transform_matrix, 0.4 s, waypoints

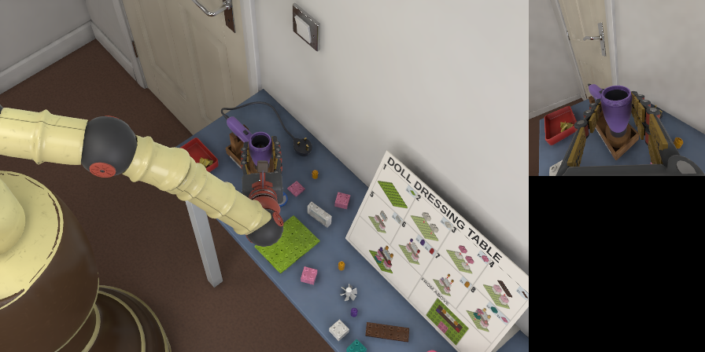R 561 -369 914, 78 55 -30, 57 -82 -2, 56. Base. Camera -242 -983 2392, 42 32 -85, 54 -84 -5
matrix: 0.257 0.575 0.777 0.561 0.160 -0.818 0.552 -0.369 0.953 -0.018 -0.302 0.914; gripper: 0.056
base: 0.000 0.000 0.000

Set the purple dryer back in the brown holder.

matrix: 0.244 0.575 0.781 0.560 0.168 -0.818 0.550 -0.368 0.955 -0.003 -0.296 0.912; gripper: 0.047
